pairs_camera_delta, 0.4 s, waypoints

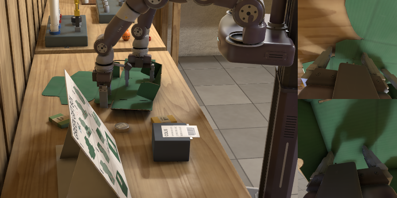R -41 -65 1945, -3 96 28, -100 -4 4, 92. L -167 -3 1786, -1 88 48, 5 -48 88, 94. Base. Camera 1568, 2 -91 -42

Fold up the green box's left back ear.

R: position x=+1 y=+10 z=+4 rotation rx=-0.5 ry=-0.1 rz=-0.4 grip=+1 | L: position x=-1 y=+2 z=+12 rotation rx=+0.0 ry=-0.1 rz=+0.2 | base forward=+0 left=+0 turn_left=+0.0
